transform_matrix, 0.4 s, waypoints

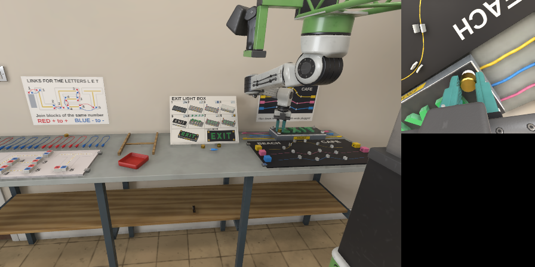R 856 -179 75, 0 0 -100, 38 92 0, 24. Base. Camera -379 474 537, 93 -11 -36, -11 -99 2
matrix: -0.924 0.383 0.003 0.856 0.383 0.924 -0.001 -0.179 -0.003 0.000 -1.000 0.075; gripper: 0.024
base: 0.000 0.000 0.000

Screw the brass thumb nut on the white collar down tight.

matrix: -1.000 0.029 -0.003 0.855 0.029 1.000 0.005 -0.178 0.003 0.005 -1.000 0.073; gripper: 0.039
